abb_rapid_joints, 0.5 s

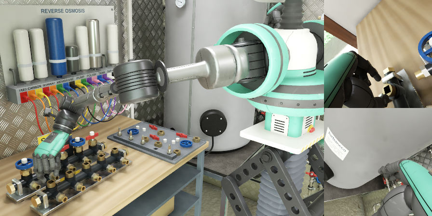R joints 66 118 -15 137 106 -94 58, 265 -355 486, -1 0 -100, 88 -48 -1, 96, tips 15 -12 123, 21 106 124, 4 106 125, -13 107 122, -28 104 102. L joints 78 72 -100 73 56 -86 114, 404 621 104, -10 2 -99, 27 -96 -5, 17, tips 15 -24 124, 15 -67 125, 7 -44 73, -10 -41 65, -22 -39 59. Torso joints 335. Base. Camera -415 908 597, 70 -64 -32, -67 -74 1
T_ROB_R: MoveAbsJ [65.8,118.4,-15.1,136.9,106.1,-93.6,57.9], vmax, fine, tool0;
T_ROB_R: g_MoveTo 96.0;
T_ROB_R: Set_thumb [15.0,-12.0,123.1];
T_ROB_R: Set_index [21.1,105.7,124.2];
T_ROB_R: Set_middle [4.0,106.3,125.3];
T_ROB_R: Set_ring [-12.5,106.7,121.6];
T_ROB_R: Set_little [-28.2,104.4,102.2];
T_ROB_L: MoveAbsJ [78.2,72.1,-99.7,73.4,56.4,-86.0,114.5], vmax, fine, tool0;
T_ROB_L: g_MoveTo 16.9;
T_ROB_L: Set_thumb [14.9,-24.0,124.2];
T_ROB_L: Set_index [15.2,-67.5,125.2];
T_ROB_L: Set_middle [6.5,-44.3,73.1];
T_ROB_L: Set_ring [-10.1,-41.0,65.0];
T_ROB_L: Set_little [-21.7,-39.3,59.0];
Set_torso [335.2];
Set_base [0.0,0.0,0.0];

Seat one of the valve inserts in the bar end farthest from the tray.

T_ROB_L: MoveAbsJ [79.0,72.8,-99.1,74.3,56.2,-87.1,114.0], vmax, fine, tool0;
T_ROB_L: g_MoveTo 14.7;
T_ROB_L: Set_thumb [14.9,-25.8,124.3];
T_ROB_L: Set_index [14.6,-68.3,125.1];
T_ROB_L: Set_middle [6.5,-43.3,73.9];
T_ROB_L: Set_ring [-10.1,-40.4,65.1];
T_ROB_L: Set_little [-20.7,-39.3,60.0];
Set_base [0.0,-0.2,0.0];
